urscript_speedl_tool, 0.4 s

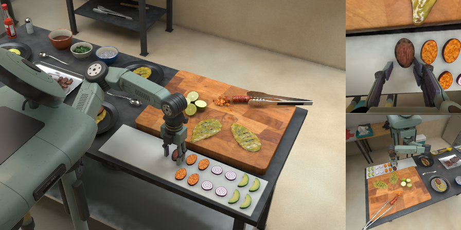R 12 1197 1143, 0 100 0, 84 0 -54, 51. Base. Camera 1228, 1 66 75, 100 -1 0

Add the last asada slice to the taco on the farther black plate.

speedl(in_tool([0.056, 0.001, 0.007, 0.00, 0.00, 0.05]), a=5)
rq_move(148)
set_base([0.000, 0.000, 0.000])
